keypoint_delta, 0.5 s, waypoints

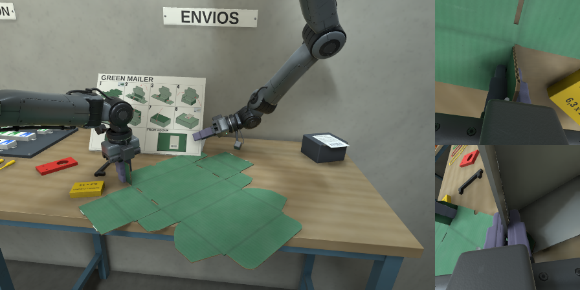R -65 368 958, -92 38 -8, 13 49 86, 8. L -269 417 737, -2 100 7, -70 4 -71, 7. Base. Camera 435, 1 38 92, 100 -3 0

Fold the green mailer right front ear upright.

R532502500502509515502501502 L521506497499498497488501488 B500500500
